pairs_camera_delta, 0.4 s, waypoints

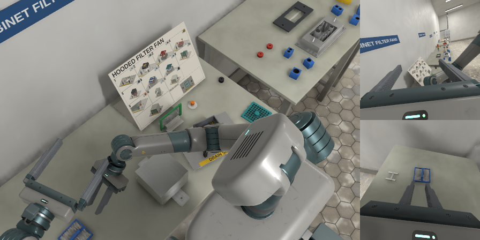R -304 307 1184, -45 83 32, -76 -55 36, 36. L -262 90 882, 38 -75 54, 92 37 -13, 128. Camera 1273, -1 -53 -85

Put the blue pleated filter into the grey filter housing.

R: position x=-69 y=+73 z=+6 rotation rx=+0.4 ry=-1.5 rz=-1.7 | L: position x=+0 y=+0 z=+0 rotation rx=+0.0 ry=-0.1 rz=+0.0
